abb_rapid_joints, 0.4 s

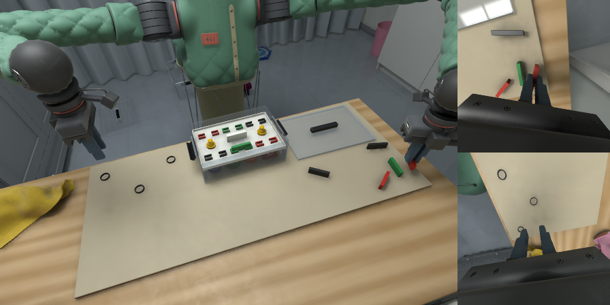R joints 120 66 -108 114 -76 94 -48, 671 -380 183, 0 0 -100, 100 9 0, 24. L joints 111 57 -114 100 100 -82 17, 789 390 57, 0 0 -100, 39 92 0, 7. Torso joints 445. Camera 1120 -127 587, -66 7 -74, 19 98 -8
T_ROB_R: MoveAbsJ [120.0,65.6,-107.7,114.3,-75.5,93.7,-47.8], vmax, fine, tool0;
T_ROB_R: g_MoveTo 23.8;
T_ROB_L: MoveAbsJ [110.7,57.3,-113.7,100.1,99.5,-81.7,17.2], vmax, fine, tool0;
T_ROB_L: g_MoveTo 6.8;
Set_torso [444.8];

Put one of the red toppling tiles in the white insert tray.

T_ROB_L: MoveAbsJ [112.9,54.5,-111.0,105.7,101.6,-84.2,11.5], vmax, fine, tool0;
T_ROB_L: g_MoveTo 0.0;
